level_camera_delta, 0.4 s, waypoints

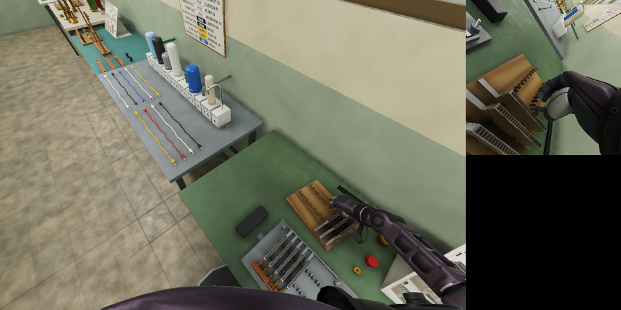R 403 694 248, 20 97 15, -54 -2 84, 16, tips 13 25 104, 20 53 105, 5 54 105, -9 34 55, -18 32 50. Base. Camera 796, 0 80 59, 100 0 0

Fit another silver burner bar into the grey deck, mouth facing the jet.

R513506487493507506499t500501500i500500500m500500500r500500500l501500500
